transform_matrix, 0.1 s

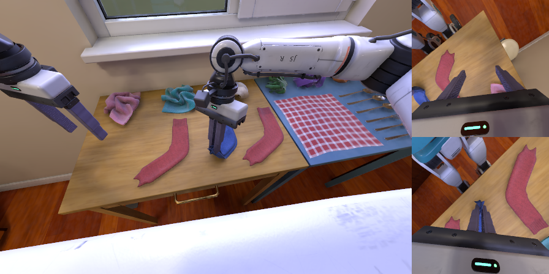R 364 -69 888, -25 9 -96, 74 66 -13, 7. L 421 282 967, 0 0 -100, 39 92 0, 90. Base. Head -8 55. Camera 141 -10 1276, 57 -8 -82, -14 -99 0
right matrix: -0.624 0.739 -0.255 0.364 0.745 0.661 0.089 -0.069 0.234 -0.134 -0.963 0.888; gripper: 0.007
left matrix: -0.921 0.390 -0.001 0.421 0.390 0.921 0.001 0.282 0.002 0.001 -1.000 0.967; gripper: 0.090
base: 0.000 0.000 0.000
head: -0.139 0.961

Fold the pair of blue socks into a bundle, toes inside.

right matrix: -0.597 0.725 -0.343 0.370 0.719 0.673 0.172 -0.076 0.356 -0.144 -0.923 0.891; gripper: 0.006
left matrix: -0.921 0.390 -0.001 0.421 0.390 0.921 0.002 0.282 0.002 0.001 -1.000 0.968
